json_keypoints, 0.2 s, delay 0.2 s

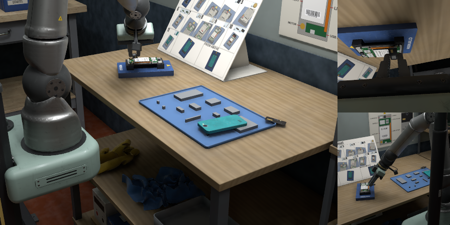R 410 235 84, 24 54 -80, -92 39 -1, 15. Camera -277 -1045 531, 49 77 -42, 84 -54 0
{"arm": {"points": [380.4, 169.5, 180.1, 425.7, 227.9, 84.0, 393.5, 241.7, 83.5]}}

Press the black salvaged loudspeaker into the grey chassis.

{"arm": {"points": [386.0, 207.3, 161.9, 430.8, 266.4, 66.5, 403.9, 278.6, 65.9]}}
